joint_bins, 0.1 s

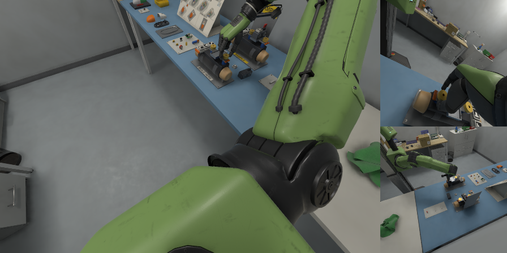R joints -45 128 58 83 63, 478 -468 133, 1 2 -100, 17 98 2, 17, tips 14 25 124, 17 69 126, 6 45 70, -10 42 62. Torso joints 541. Base. Camera 105 -36 477, 40 -26 -88, -54 -84 0

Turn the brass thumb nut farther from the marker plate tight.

128 128 128 128 128 23 125 131 128 132 125 128 128 128 128 128 128 128 128 128 128 128
